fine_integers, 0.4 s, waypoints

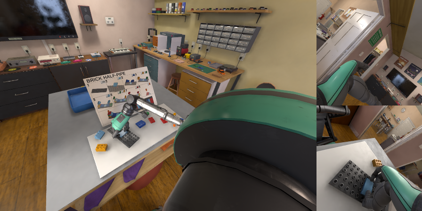R 483 -268 15, 15 0 -99, -2 100 -1, 16, tips 17 25 105, 18 68 105, 6 43 74, -10 40 66, -22 39 59. L 279 450 426, 84 -54 -2, -53 -82 -22, 96, tips 15 12 123, 21 -106 124, 4 -106 125, -13 -107 122, -28 -104 102. Base. Head -51 36. Camera 74 -67 555, 48 -63 -62, -78 -63 4
48311,-26820,1472,-235,29878,-79,1576,1662,2485,10479,1753,6773,10496,644,4349,7438,-990,4013,6614,-2160,3903,5948,27896,44995,42554,19207,-8078,20160,9600,1506,1196,12310,2111,-10564,12424,398,-10617,12530,-1256,-10691,12154,-2812,-10439,10221,0,0,0,-8907,6346

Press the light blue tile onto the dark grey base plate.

47938,-26916,-479,-279,30010,-139,1261,1746,2805,10545,1753,6691,10674,644,4349,7139,-990,4013,6314,-2060,3903,5748,28113,44879,42553,19229,-8084,20139,9600,1504,1195,12310,2112,-10563,12425,398,-10616,12531,-1257,-10692,12153,-2813,-10438,10222,-11,7,1,-8901,6346
